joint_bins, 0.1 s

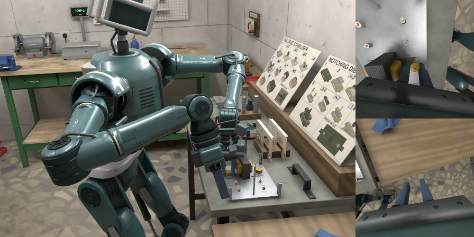R joints 80 74 -68 119 -104 92 22, 444 -354 1052, 33 -11 -94, 31 -93 21, 27. L joints 92 15 -113 102 -93 68 2, 390 13 876, 0 0 -100, -100 -9 0, 21. Torso joints 421. Base. Camera 576 -1027 1524, -31 87 -38, 95 32 -4

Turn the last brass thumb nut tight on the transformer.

128 128 128 128 128 128 128 63 128 128 128 128 128 128 84 36 128 128 128 128
